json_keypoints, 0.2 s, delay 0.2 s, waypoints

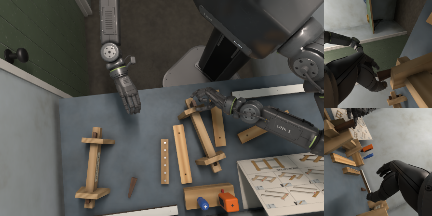R 451 -80 151, 50 50 -71, 1 81 58, 58, tips 13 4 105, 18 75 106, 4 75 105, -11 75 102, -23 75 92. L 278 78 156, 75 -38 -54, 41 91 -8, 24, tips 13 -13 104, 13 -65 105, 5 -36 62, -8 -34 55, -18 -33 48. Base. Camera 474 100 1062, -10 -10 -99, -70 71 0
{"right": {"points": [391.9, -140.3, 236.2, 451.1, -112.0, 128.4, 451.7, -48.3, 173.8], "thumb": [12.9, 4.1, 104.6], "index": [17.7, 74.9, 105.6], "middle": [3.7, 74.8, 105.4], "ring": [-10.8, 74.8, 102.3], "little": [-22.8, 74.7, 91.7]}, "left": {"points": [188.0, 123.7, 221.3, 286.7, 97.9, 154.2, 268.6, 57.5, 157.9], "thumb": [12.6, -13.4, 104.3], "index": [12.8, -64.6, 105.1], "middle": [5.2, -36.3, 62.3], "ring": [-8.5, -33.9, 54.9], "little": [-18.5, -33.1, 48.3]}, "base": [0.0, 0.0, 0.000]}

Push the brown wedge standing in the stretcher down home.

{"right": {"points": [392.6, -141.0, 235.9, 452.0, -112.7, 128.1, 451.5, -48.1, 173.7], "thumb": [12.9, 4.4, 104.6], "index": [17.7, 75.1, 105.6], "middle": [3.8, 75.0, 105.4], "ring": [-10.7, 74.9, 102.2], "little": [-23.3, 76.8, 91.0]}, "left": {"points": [188.9, 117.8, 249.9, 284.3, 91.5, 178.5, 264.8, 50.8, 181.7], "thumb": [12.5, -13.0, 104.3], "index": [12.9, -64.7, 104.9], "middle": [5.2, -36.3, 62.4], "ring": [-8.6, -33.9, 54.6], "little": [-17.7, -33.1, 49.7]}, "base": [0.0, -0.1, 0.000]}
